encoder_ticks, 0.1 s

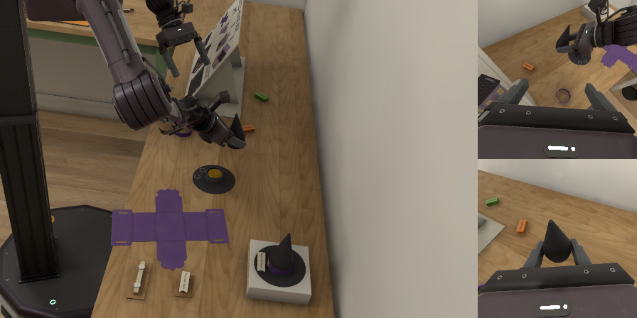R joints 25 57 -87 104 29 -34 -120, 466 -194 85, 78 15 -61, 19 -98 0, 50. L joints 61 55 -102 126 -17 -27 -113, 375 3 204, 34 -62 -71, -88 -48 0, 110. Torso joints 881. Base. Camera 2 -1275 965, 32 71 -63, 94 -30 13
2330,2698,1061,3235,2376,1666,688,50,2738,2671,890,3483,1857,1740,765,110,881,0,0,2048

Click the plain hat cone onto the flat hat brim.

2265,2742,1021,3254,2508,1722,643,44,2738,2670,890,3483,1857,1740,766,110,881,0,0,2048
